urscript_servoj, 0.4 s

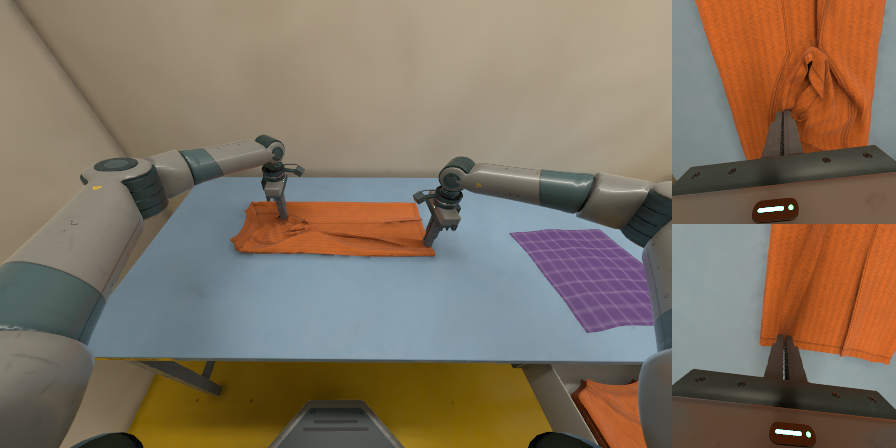R joints 86 48 -99 97 -94 78 -41, 623 -307 848, 0 0 -100, 100 1 0, 4. L joints 85 24 -97 64 90 -80 -49, 751 193 849, 0 0 -100, -100 0 0, 2. Torso joints 690. Base. Head 0 45. Camera 138 -1 1418, 70 0 -71, 0 -100 0
servoj([1.5081, 0.8350, -1.7361, 1.6920, -1.6430, 1.3663, -0.7106]) # right
rq_move(247) # right
servoj([1.4907, 0.4208, -1.6945, 1.1238, 1.5715, -1.3958, -0.8609]) # left
rq_move(251) # left
set_torso([0.690])
set_base([0.000, 0.000, 0.0000])
set_head([-0.0008, 0.7840])

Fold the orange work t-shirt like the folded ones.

servoj([1.5071, 0.8346, -1.7357, 1.6903, -1.6421, 1.3659, -0.7118]) # right
rq_move(186) # right
servoj([1.4894, 0.4211, -1.6948, 1.1247, 1.5706, -1.3958, -0.8600]) # left
rq_move(185) # left
set_base([0.000, 0.000, 0.0001])
